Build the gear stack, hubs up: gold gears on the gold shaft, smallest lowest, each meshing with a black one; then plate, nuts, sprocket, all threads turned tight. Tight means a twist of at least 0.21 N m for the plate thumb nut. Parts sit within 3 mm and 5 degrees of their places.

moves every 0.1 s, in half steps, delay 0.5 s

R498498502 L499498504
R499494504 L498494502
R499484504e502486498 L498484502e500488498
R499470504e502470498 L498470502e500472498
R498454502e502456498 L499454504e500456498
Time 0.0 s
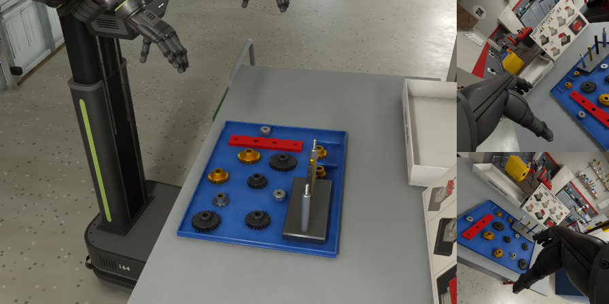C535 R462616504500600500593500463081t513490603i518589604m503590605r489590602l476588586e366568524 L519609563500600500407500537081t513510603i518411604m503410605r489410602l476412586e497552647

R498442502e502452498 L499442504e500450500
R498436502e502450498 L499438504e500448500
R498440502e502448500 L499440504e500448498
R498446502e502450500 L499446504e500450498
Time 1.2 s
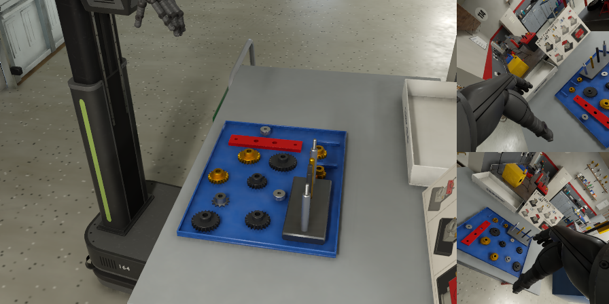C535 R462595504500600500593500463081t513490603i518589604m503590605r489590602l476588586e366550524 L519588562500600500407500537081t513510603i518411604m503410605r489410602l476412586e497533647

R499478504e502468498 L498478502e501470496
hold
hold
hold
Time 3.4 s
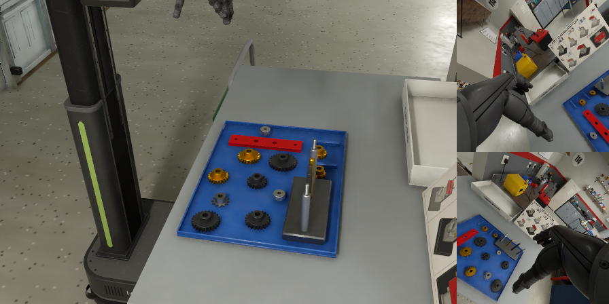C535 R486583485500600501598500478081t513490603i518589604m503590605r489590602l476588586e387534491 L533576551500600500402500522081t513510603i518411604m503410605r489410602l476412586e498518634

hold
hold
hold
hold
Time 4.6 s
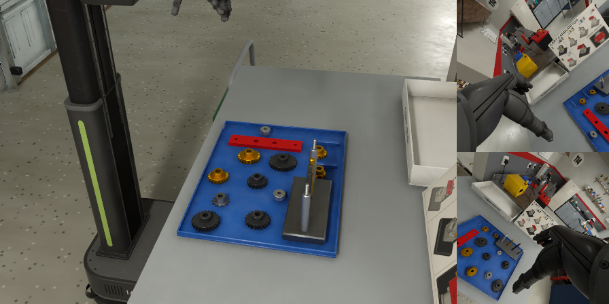C535 R485583486500600500598500478081t513490603i518589604m503590605r489590602l476588586e387535490 L532575552500600500402500522081t513510603i518411604m503410605r489410602l476412586e498518632

hold
Rl500500495
Rr500500498l500500498
R498504500502504500500
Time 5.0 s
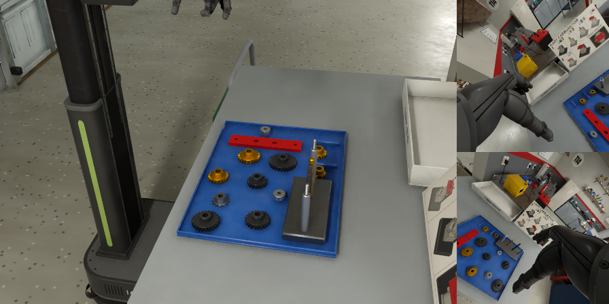C535 R485582486500600500598500478081t513490603i519589604m504590605r490542587l480551588e387535491 L532575552500600500402500522081t513510603i518411604m503410605r489410602l476412586e498518633

R501522494510510500500r500500498e505524483
R504546485520520501500l500500499e511548468
R511574480529528504500r500500499e519572455
R520602483535536507500e532588448
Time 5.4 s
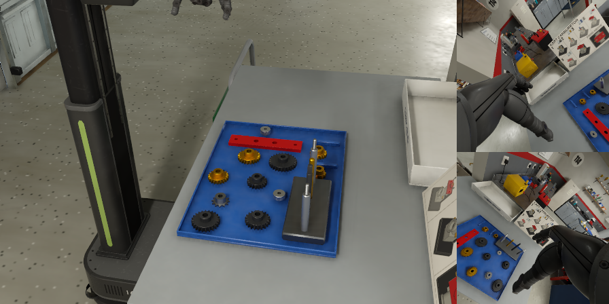C535 R485583486500600500598500478081t513489603i520589604m505590605r491533559l482532552e387535490 L532575552500600500402500522081t513510603i518411604m503410605r489410602l476412586e498518632

R532630495540540512500e550606444
R543654516541544518500e570618445
R557672542538542524500e597624448
R568680570531540530500e621622461
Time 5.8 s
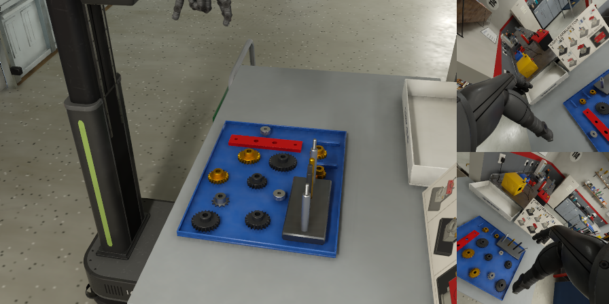C535 R485586485500600506596502472081t513489603i520589604m505590605r491533557l482532551e388538488 L532575552500600500402500522081t513510603i518411604m503410605r489410602l476412586e498518632

R573680594519536531500e644616474
R573672608503532532500e659596493
R572650612486524526500e672570512
R567626605471518521500e677544529
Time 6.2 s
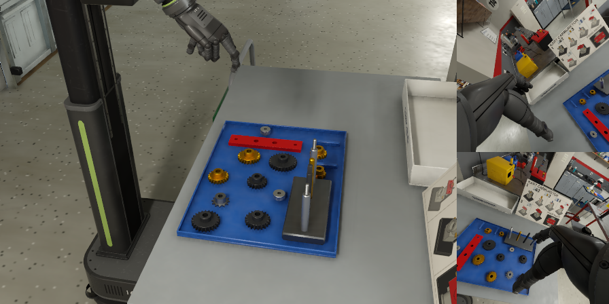C535 R490609483498595532586518452081t513489603i520589604m505590605r491533556l482532550e396556478 L532575552500600500402500522081t513510603i518411604m503410605r489410602l476412586e498518632

R564600589459514508500e671522544
R563574567451510497500e658500554
R562548545449506486500e639488561
R559526525452502479500e617476561
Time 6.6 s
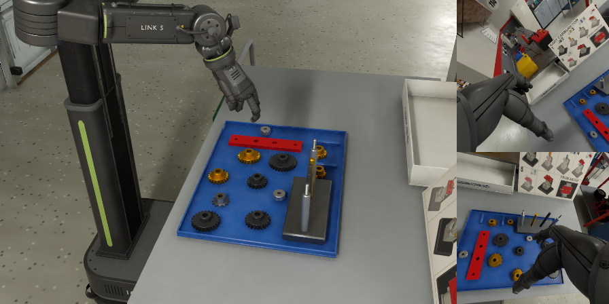C535 R503641498489587547567541439081t513489603i520589604m505590605r491533556l482532550e420577473 L532575552500600500402500522081t513510603i518411604m503410605r489410602l476412586e498518633

R555508514458500476500e594472556
R545498505466498479500e572478549
R533492503475498482500e546484533
R518492501e528490522
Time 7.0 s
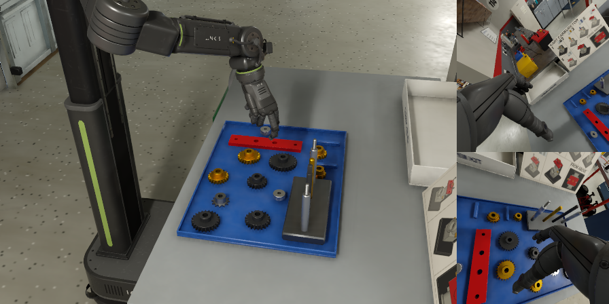C535 R515662514485594530557533425081t513489603i520589604m505590605r491533556l482532550e450583479 L532575552500600500402500522081t513510603i518411604m503410605r489410602l476412586e497518633

R506496501493500495500
hold
R498498502
hold
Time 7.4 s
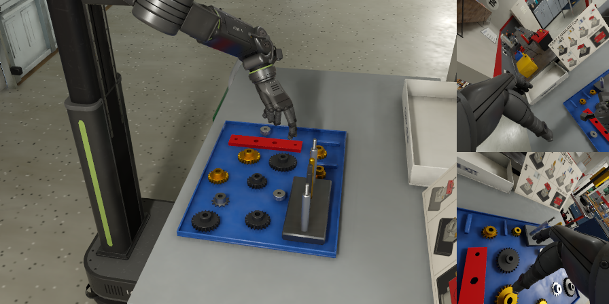C535 R526666516497600504559505419081t513489603i520589604m505590605r491533556l482532550e468578489 L532575552500600500402500522081t513510603i518411604m503410605r489410602l476412586e497518632

hold
hold
hold
R497496505
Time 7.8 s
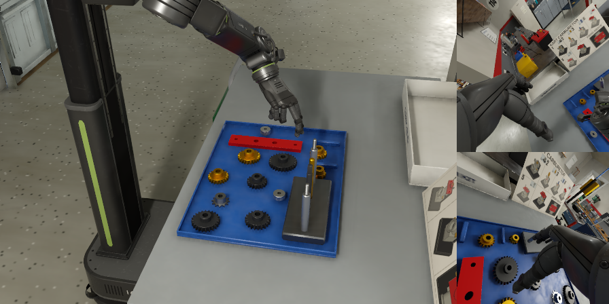C535 R529665516502600497560497420081t513489603i520589604m505590605r491533556l482532550e472577492 L532575552500600500402500522081t513510603i518411604m503410605r489410602l476412586e497518632

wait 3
R498518502t500502501i500495501m500498500
R498538502t500507501i500489501m500492500
R498560502500498500500t500511501i500486501m500488500
R497572505t500512501i500488500m500488500
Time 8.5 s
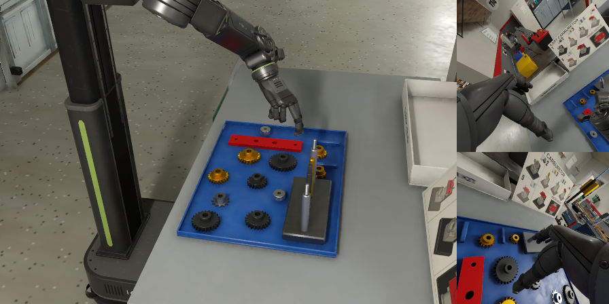C535 R529665516502600497560497420081t513489603i520589604m505590605r491533556l482532550e472577492 L532575552500600500402500522081t513510603i518411604m503410605r489410602l476412586e497518632

R496566503t500512500i500489500m500488500e514540522
R496552503t500511500i500489500m500488500
R498528502t500511500i500496500m500488500
R496512503t500504500i500495500m500495500
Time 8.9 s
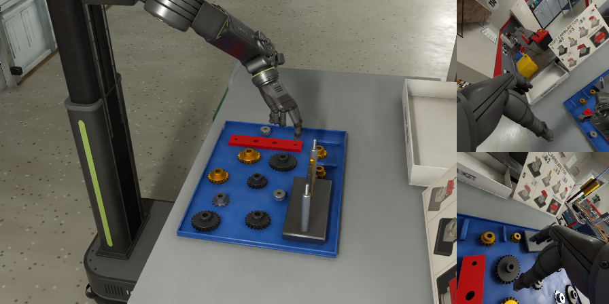C535 R529669516502600497559497420076t513494604i520580606m505585605r491533556l482532550e472579492 L532575552500600500402500522081t513510603i518411604m503410605r489410602l476412586e497518632

Rt500503500m500496500
Rt500503500
Rt500501500
R498500502t500501500
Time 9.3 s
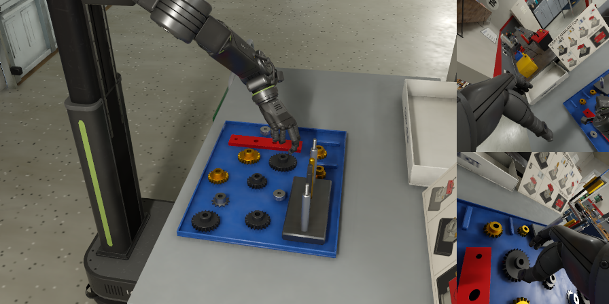C535 R529681516502600498560497420047t513509605i520566606m505569605r491533556l482532550e474586496 L532575552500600500402500522081t513510603i518411604m503410605r489410602l476412586e497518632

R498510502t500502500
R496520501
R496526501498500498500
R496524501
R496522503
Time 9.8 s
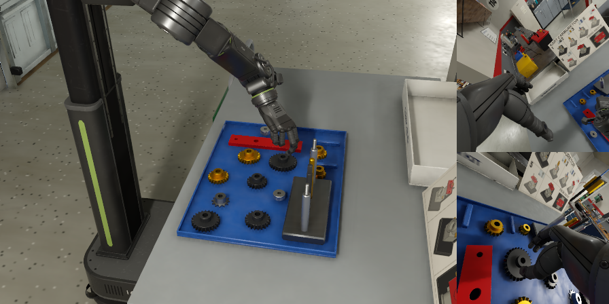C535 R528682516502600498560497420037t513514605i520563606m505563605r491533556l482532550e474587496 L532575552500600500402500522081t513510603i518411604m503410605r489410602l476412586e497518632

R498520502
hold
R498504502500502500500
hold
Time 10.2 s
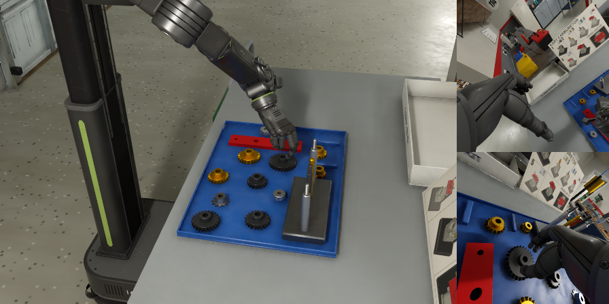C535 R528685516502600497560496420035t513515605i520563606m505563605r491533556l482532550e474590497 L532575552500600500402500522081t513510603i518411604m503410605r489410602l476412586e497518632

hold
hold
Rt500506500i500494500m500494500
Rt500511500i500489500m500489500
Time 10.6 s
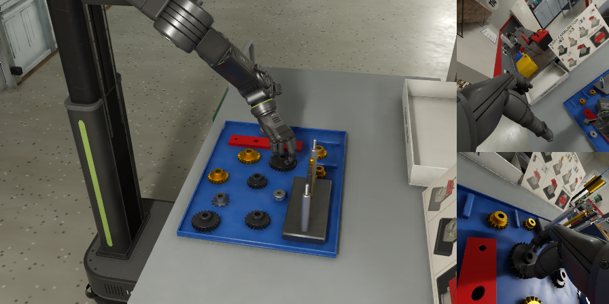C535 R528689516502600497560496420035t513515605i520563606m505563605r491533556l482532550e475592499 L532575552500600500402500522081t513510603i518411604m503410605r489410602l476412586e497518632

Rt500505499i500497499m500498499r500501499
Rt500501500i500498500m500499500
Rt500501499i500497499m500498499
Rt500509498i500493499m500493499r500500499l501501499
Rt501515496i499490498m500491498r500500497l501500498
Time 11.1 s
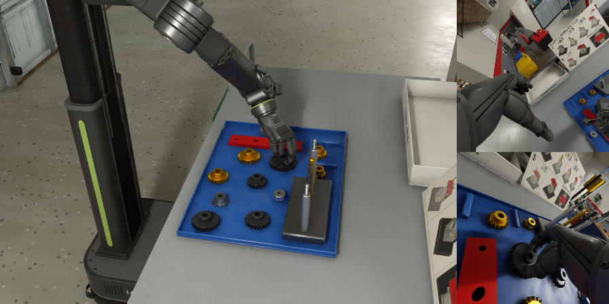C535 R528689516502600497559496420033t513517605i520562606m505562605r491533556l482532550e475593499 L532575552500600500402500522081t513510603i518411604m503410605r489410602l476412586e497518632

Rt501517495i499490497m499491497l501500498
Rl501500498
Rt501517495i498490497m499491497r500500498l501500498
Rr500500498
Rr500500498l500500498
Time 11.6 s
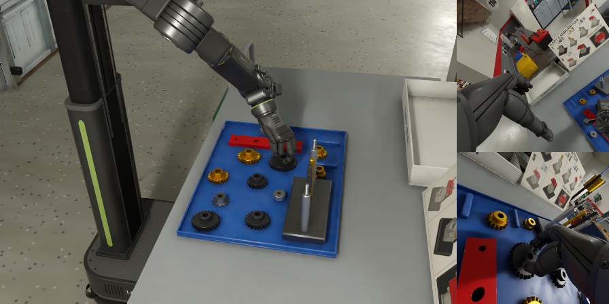C535 R528689516502600497559496420019t513524604i520555605m506555605r491534555l482533550e475593499 L532575552500600500402500522081t513510603i518411604m503410605r489410602l476412586e497518632

hold
Rm500491496r500500498l500500498
R496492503t501511497i499493498m500494498r500500498
R496482501r500501498l500501498
R497464494500502500500r500501498
R495444483500508500500t501513496i499492498m500493497
R492424463500516500500t501515495i499491497m500492496r500501499l500501499 L497498505
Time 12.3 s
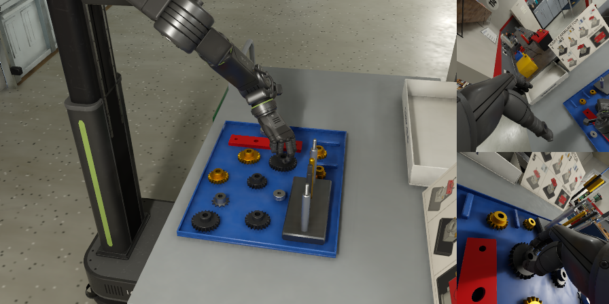C535 R528689516502600497559496420017t513525604i520554605m505555605r492534550l482533546e475593499 L532575552500600500402500522081t513510603i518411604m503410605r489410602l476412586e497518632

R489412441500526500500t501517494m500491496
R490406423500532500500
R494406412500536500500r500501499l500501500e464446461
R502410407500540500500e467452469
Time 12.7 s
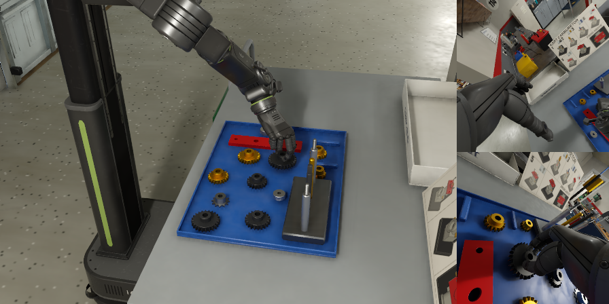C535 R528685515502600497559496419018t513524604i520554605m505555606r492535548l482534543e474591497 L532575552500600500402500522081t513510603i518411604m503410605r489410602l476412586e497518632

R509414403498542500500e474458478
R519420400498542500500e486468488
R528428394498540500500e497476496
R536436395500540500500e513482508
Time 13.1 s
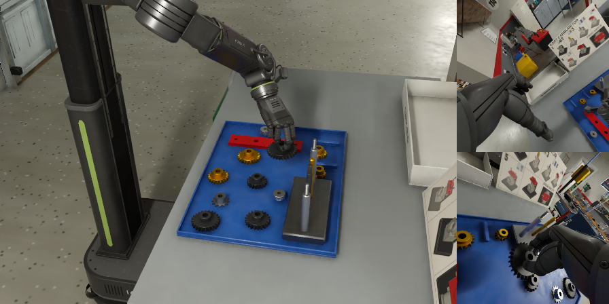C535 R526670504502600497545496411017t513524604i520553605m505554605r492535547l482535543e468583490 L532575552500600500402500522081t513510603i518411604m503410605r489410602l476412586e497518632

R539446401500538500500e527484518
R536462418498532500500e541486528
R529486441498522498500
R519500465498514498500
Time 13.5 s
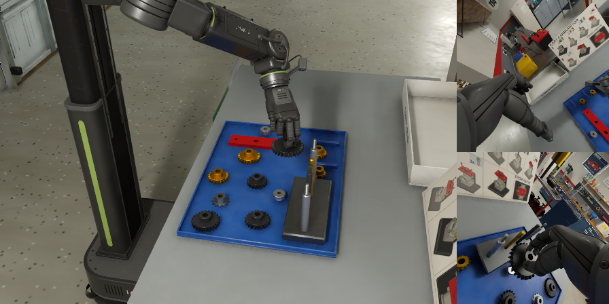C535 R529656485501600496521496402017t513524604i520553605m505554605r492536547l482535543e462575485 L532575552500600500402500522081t513510603i518411604m503410605r489410602l476412586e497518633

hold
hold
hold
hold
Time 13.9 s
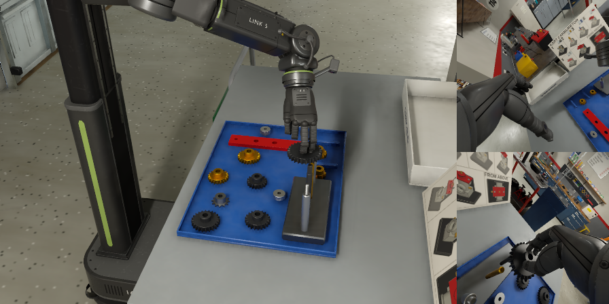C535 R535648468500600497498497400017t513524604i520553605m505554605r492536547l482535543e466572487 L532575552500600500402500522081t513510603i518411604m503410605r489410602l476412586e497518633

hold
R498508502
R498520500
R498534500
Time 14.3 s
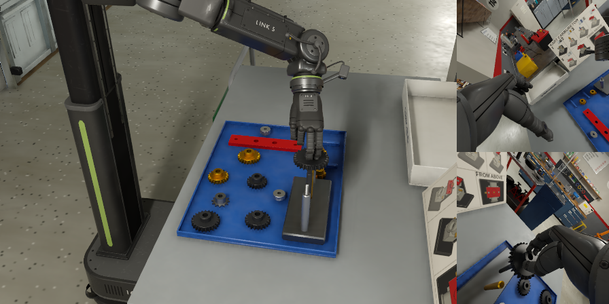C535 R537649464500600497494497400017t513524604i520553605m505554605r492536547l482535543e469573489 L532575552500600500402500522081t513510603i518411604m503410605r489410602l476412586e497518633

R496544503498500498500
R494546503494500489500
R493542505491500479500
R493540505489500469500
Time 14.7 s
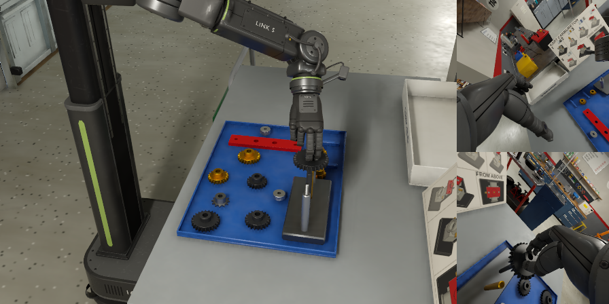C535 R537650464500600496494496400017t513524604i520553605m505554605r492536547l482535543e469573489 L532575552500600500402500522081t513510603i518411604m503410605r489410602l476412586e497518633

R491540505486502462500
R491542505486502460500
R491542505486502460500
R493548505487500468500e486552502
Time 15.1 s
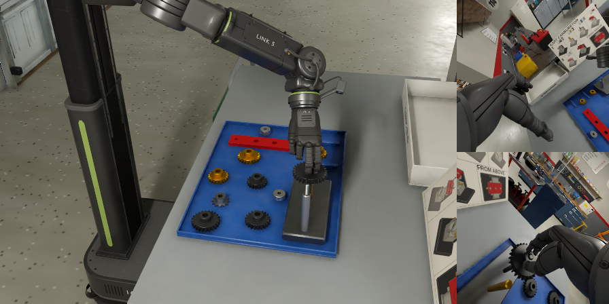C535 R537658464504600494494495400017t512524604i520553605m505554605r492536547l482535543e470578491 L532575552500600500402500522081t513510603i518411604m503410605r489410602l476412586e497518633

R495550505490500477500e491558509
R494554503i499497500m500490496
R496554503
R496546503500500498500
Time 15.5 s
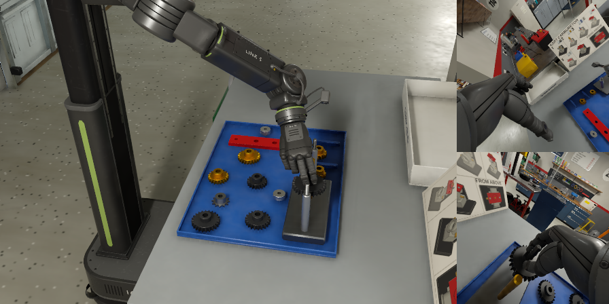C535 R537666464526596486491488401017t512524604i520553605m505554605r492536547l482535543e467582489 L532575552500600500402500522081t513510603i518411604m503410605r489410602l476412586e497518633

R496534503
R496518503
R496506503t501514496i500498499m500490495
hold
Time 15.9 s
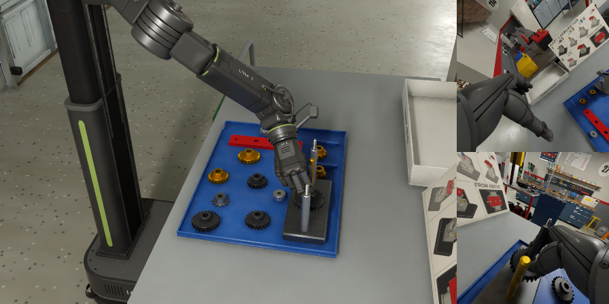C535 R537676464538591481489484402015t513525604i519550604m505555606r492536547l482535543e465591490 L532575552500600500402500522081t513510603i518411604m503410605r489410602l476412586e497518633

hold
Rt501513496i500499500
R498498502t501510497m500493497
Rt500503499i500499500m500497499
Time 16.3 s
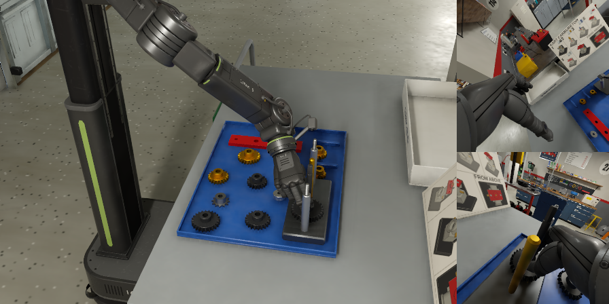C535 R537683464538590481489484402015t513525604i519550605m505555606r492536547l482535543e466597493 L532575552500600500402500522081t513510603i518411604m503410605r489410602l476412586e497518633

Rt500499500i500501500m500501500
Rt500499500i500502500m500501500
Rt500498500i500503500m500502500
Rt500498500i500503500m500502500
Rt500495500i500509501m500505500r500499501l500499501
Rt500495500i500511501l500500502
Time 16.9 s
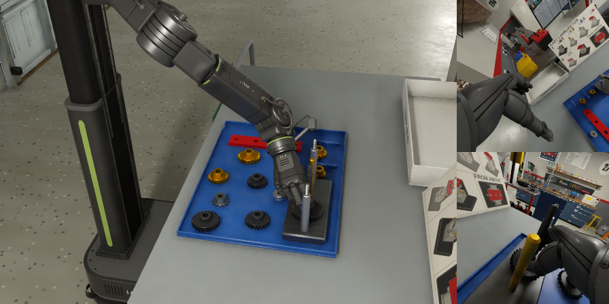C535 R537683464538590481489484402016t513524604i520550605m505556606r492536547l482535543e466597493 L532575552500600500402500522081t513510603i518411604m503410605r489410602l476412586e497518633

Rr500498505l500499503
Ri500503500r500499504l501497504
R496494503l501498504
R488482504r500500502l500500503
R474466504l500500502
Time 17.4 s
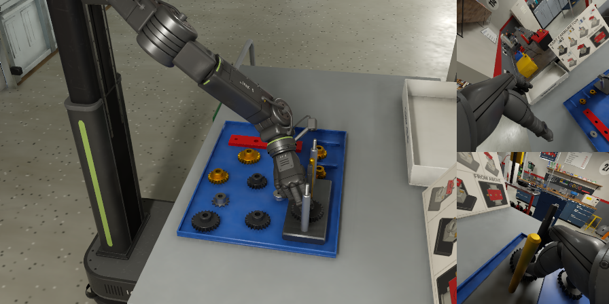C535 R537683464538590481489484402025t512520604i520556605m505560606r492535547l481535543e466597493 L532575552500600500402500522081t513510603i518411604m503410605r489410602l476412586e497518632

R450454506r500500502
R434442506
R447418508500498502500r500500502l500500501
R474394512
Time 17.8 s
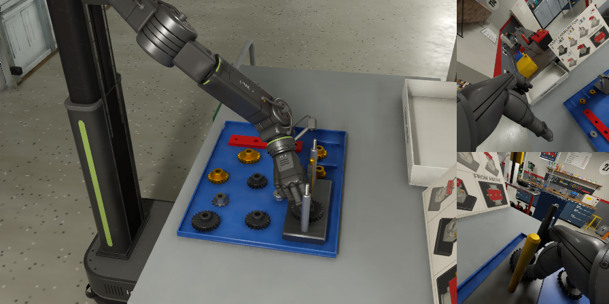C535 R536682464538590481489484402032t512518604i520561605m505562606r492534551l482533548e466597493 L532575552500600500402500522081t513510603i518411604m503410605r489410602l476412586e497518633

R499380520501494506500r500500502
R515380530502488510500e483446482
R530402552501480518500e508452497
R546428574502470524500e536462513
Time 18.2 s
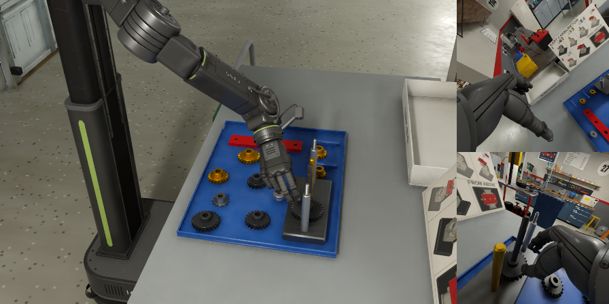C535 R528674465538590481489484402032t512517604i520561605m505562606r492534554l482533549e459591486 L532575552500600500402500522081t513510603i518411604m503410605r489410602l476412586e497518633

R554458589502464528500
R559480596503462530500e566478534
R559496596503462532500e576478545
R559506596503462532500e581486554
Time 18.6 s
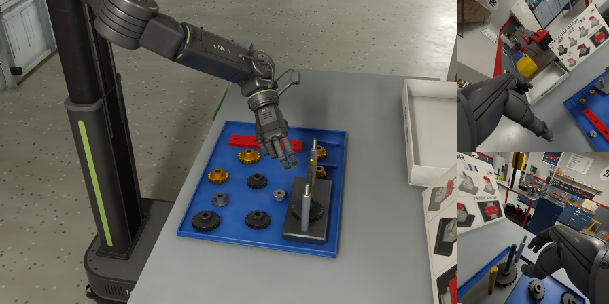C535 R528653469535592483494484401032t512517604i520561605m505562606r492534556l482533550e451581479 L532575552500600500402500522081t513510603i518411604m503410605r489410602l476412586e497518633

R554532589504466528500e576502559
R547562578504470524500
R531592554502478516500
R517610532502486510500
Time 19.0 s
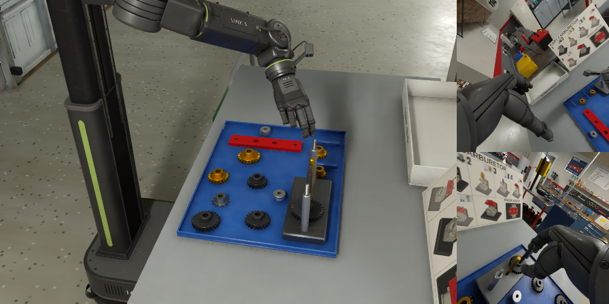C535 R537647484521597491519487403032t512517604i520561605m505562606r492534556l482533550e459575483 L532575552500600500402500522081t513510603i518411604m503410605r489410602l476412586e497518633

R507616517
R502610510500496502500
R499588506
R496564503
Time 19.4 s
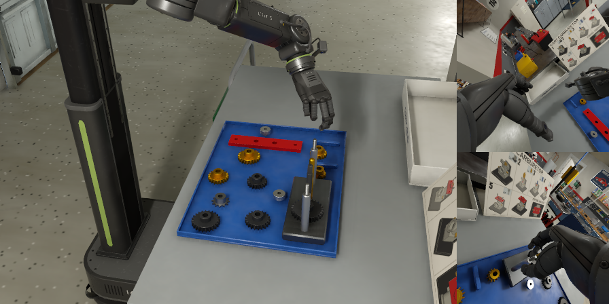C535 R547654499505600496540494409032t512517604i520561605m505562606r492534556l482533550e473575493 L532575552500600500402500522081t513510603i518411604m503410605r489410602l476412586e497517632

R496536501
hold
hold
hold
